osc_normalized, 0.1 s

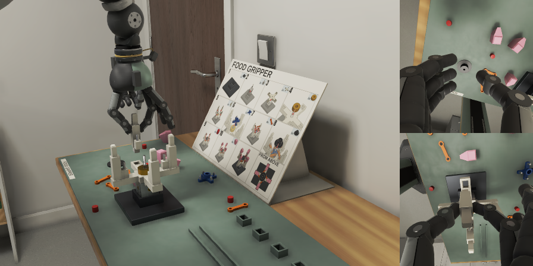R 432 57 184, 0 -1 -100, 100 -2 0, 11, tips 0 -16 144, 23 78 145, 0 13 146, -23 78 145. L 500 296 179, 0 1 -100, 27 -96 -1, 28, tips 0 24 145, 23 -22 146, 0 -22 146, -23 -21 146. Base. Camera 172 -856 479, 40 86 -32, 90 -43 -4

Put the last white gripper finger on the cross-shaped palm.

[-0.002, 0.002, -0.044, -0.001, 0.001, 0.010, 1.00, 0.000, 0.000, 0.000, 0.000, 0.000, 0.000, 0.000, 0.000, 0.000, 0.000, 0.000, 0.000, 0.000, 0.000, 0.000, 0.000, 0.000, 0.000, 0.56, 0.000, 0.000, 0.000, 0.000, 0.000, 0.000, 0.000, 0.000, 0.000, 0.000, 0.000, 0.000, 0.000, 0.000, 0.000]
